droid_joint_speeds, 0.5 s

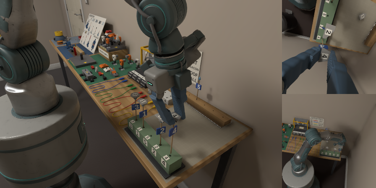R joints 39 18 114 10 38 26, 447 -306 1023, 21 -3 -98, 94 29 19, 22. Torso joints 187. Base. Camera 260 -640 1313, 22 83 -52, 96 -27 -2

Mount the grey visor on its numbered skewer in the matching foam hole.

[0.00, 0.09, 0.06, 0.04, -0.15, -0.04, 1.00, 0.000, 0.000, 0.000, 0.000]
